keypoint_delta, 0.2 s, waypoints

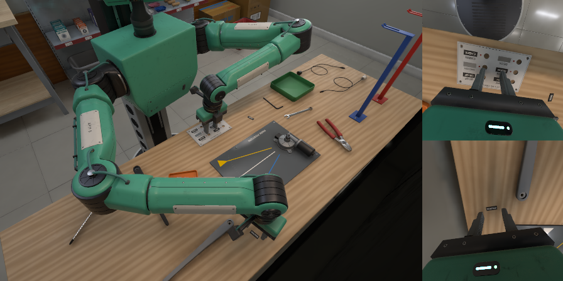R 116 660 226, 1 100 0, -75 0 66, 42. L -13 676 634, -6 99 9, 79 0 61, 34. Base. Camera 694, -1 77 64, 100 2 0

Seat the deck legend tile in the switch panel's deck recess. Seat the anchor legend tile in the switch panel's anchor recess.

R500500500 L501500500
